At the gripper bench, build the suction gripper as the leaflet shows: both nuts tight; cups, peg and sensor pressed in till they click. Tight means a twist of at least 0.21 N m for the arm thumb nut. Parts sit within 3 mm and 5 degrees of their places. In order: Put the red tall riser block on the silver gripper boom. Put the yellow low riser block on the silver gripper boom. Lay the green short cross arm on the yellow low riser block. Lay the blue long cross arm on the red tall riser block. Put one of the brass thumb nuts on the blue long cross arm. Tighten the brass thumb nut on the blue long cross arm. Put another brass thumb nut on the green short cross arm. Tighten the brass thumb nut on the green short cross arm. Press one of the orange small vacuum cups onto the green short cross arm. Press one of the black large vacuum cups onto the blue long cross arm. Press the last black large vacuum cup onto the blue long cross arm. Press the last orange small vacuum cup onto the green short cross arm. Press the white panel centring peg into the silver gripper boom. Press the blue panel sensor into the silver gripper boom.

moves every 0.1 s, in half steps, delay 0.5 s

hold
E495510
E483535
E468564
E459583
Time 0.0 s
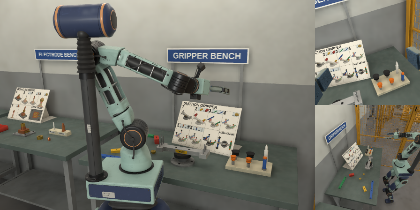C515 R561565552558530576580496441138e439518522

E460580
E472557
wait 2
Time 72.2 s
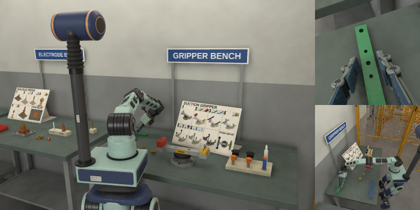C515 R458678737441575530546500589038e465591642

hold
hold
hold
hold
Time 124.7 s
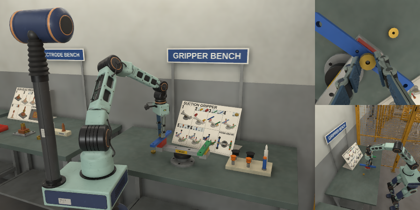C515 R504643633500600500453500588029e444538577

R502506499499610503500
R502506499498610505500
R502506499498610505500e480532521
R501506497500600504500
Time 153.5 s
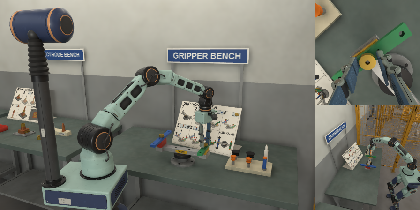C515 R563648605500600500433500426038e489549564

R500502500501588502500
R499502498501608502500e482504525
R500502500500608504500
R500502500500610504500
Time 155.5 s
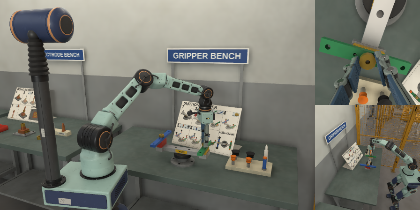C515 R562648605500600500496500600031e481556577

R499504498500610504500e492522518
R499504498500612504500
R499504498500610504500
R499504498500610504500
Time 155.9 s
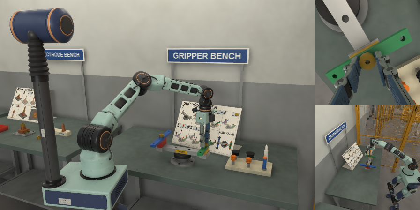C515 R562648605500600500564500577031e479559580

R499504498500602504500e496522512
R499504498500564504500
hold
R499502498501504502500
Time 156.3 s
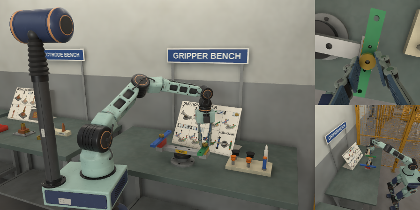C515 R562648606500600501600500494031e477563583

hold
hold
R499502498501498502510
R499502498501488502507
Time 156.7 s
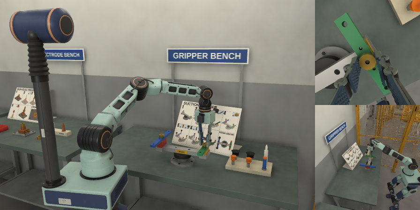C515 R562648606501600500574500432031e476566586

R500502500500450500500
R500500500499412498500
R500498500500394496500
R500498500500390496500e505484491
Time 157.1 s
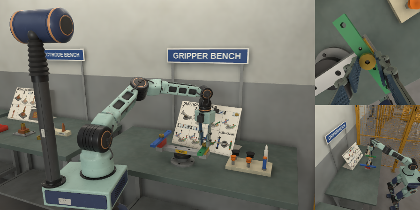C515 R562648606501600500572500431031e476566586

R500498500499392498500
R500502500499392498500
R500500500501392497500
R500498500500390496500
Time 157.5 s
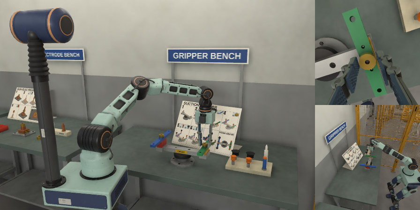C515 R562649605500600500592500461038e477564584

R500498500500392496500e506488489
R501500502498392496500
R500500500498392496500
R500498500499392498500
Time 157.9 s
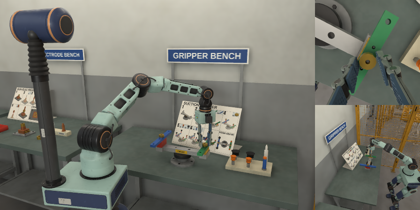C515 R562648605500600500595500532038e479561581

R500500500499390498500
R500500500500392496500
R500498500500392496500e507486486
R500498500498390496500
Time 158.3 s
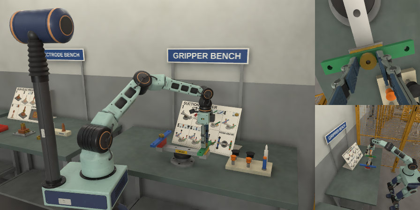C515 R562649605500600500531500595038e480557578

R501500502499390498500
R500500500499394498500
R500500500500392496500
R500498500500390496500
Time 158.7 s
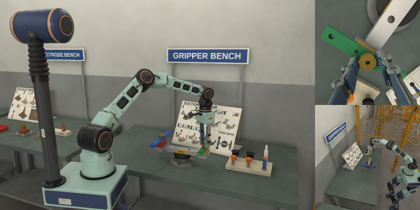C515 R562649605500600500450500587038e483554574

R499498498498392496500e511492485
R500500500499392498500
R499500503499392498500
R502498499500392496500
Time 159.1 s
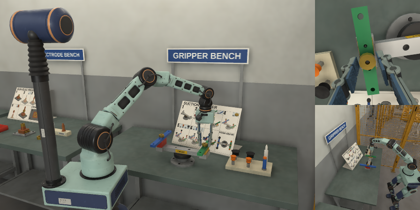C515 R562649605500600500405500532038e486551570

R502498499500390496500
R500500500499398498482
R500500500499436498500
R500500500500484500500
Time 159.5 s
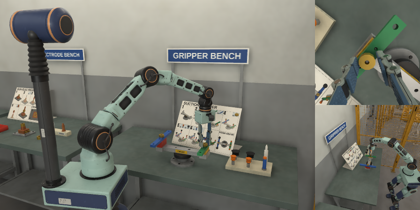C515 R562649605500600500418500442038e488549566

R497500499501542502500e490502513
R497500499502588504500
R497500499502608504500
R498500501500610504500
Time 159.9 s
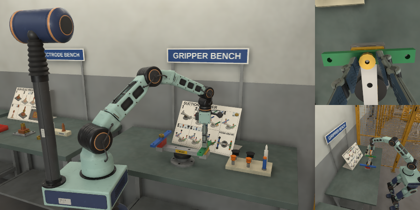C515 R563648605500600500486500401038e492548561

R498502501500610504500
R498502501499608503500
R498502501500610504500e483512526
R498502501500610504500
